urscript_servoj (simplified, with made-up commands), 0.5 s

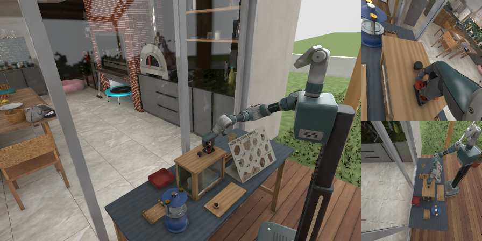R joints 58 16 -71 90 35 -71 44, 578 101 1028, -1 0 -100, 91 42 -1, 4, tips 3 33 124, 27 57 126, 7 45 70, -10 42 62, -21 41 56. Torso joints 858. Base. Camera 178 1203 1803, 43 -79 -43, -89 -46 -5
servoj([1.0190, 0.2793, -1.2396, 1.5716, 0.6046, -1.2365, 0.7684])
rq_move(245)
set_thumb([0.003, 0.033, 0.124])
set_index([0.027, 0.057, 0.126])
set_middle([0.007, 0.045, 0.070])
set_ring([-0.010, 0.042, 0.062])
set_little([-0.021, 0.041, 0.056])
set_torso([0.858])
set_base([0.000, 0.000, 0.0000])

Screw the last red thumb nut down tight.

servoj([1.0188, 0.2799, -1.2400, 1.5727, 0.6045, -1.2374, 0.7689])
rq_move(255)
set_thumb([0.017, 0.038, 0.122])
set_index([0.018, 0.051, 0.122])
set_base([0.000, 0.000, -0.0001])
